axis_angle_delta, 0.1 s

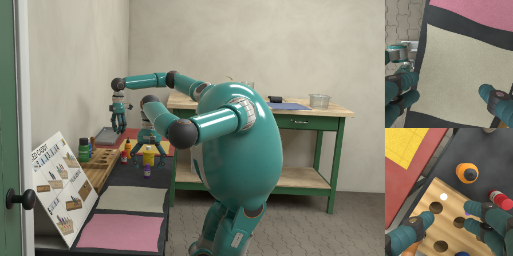R 439 -480 948, -1 -1 -100, -43 90 0, 34, tips 0 -26 146, 12 25 147, -12 25 147. L 355 157 960, 1 0 -100, 100 -1 1, 69, tips 0 44 145, 12 -42 146, -12 -42 146. Base. Camera 548 1706 1461, -22 -95 -22, -98 21 5

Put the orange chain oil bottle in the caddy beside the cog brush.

right position: -4.1 1.0 -0.4; rotation: 1.00 0.06 0.00 0.7; gripper: 3.4; thumb: 0.0 0.0 0.0; index: 0.0 0.0 0.0; middle: 0.0 0.0 0.0
left position: 0.0 0.0 0.0; rotation: 0.91 -0.42 0.00 0.1; gripper: 7.0; thumb: 0.0 0.1 0.1; index: 0.0 0.0 0.0; middle: 0.0 0.0 0.0
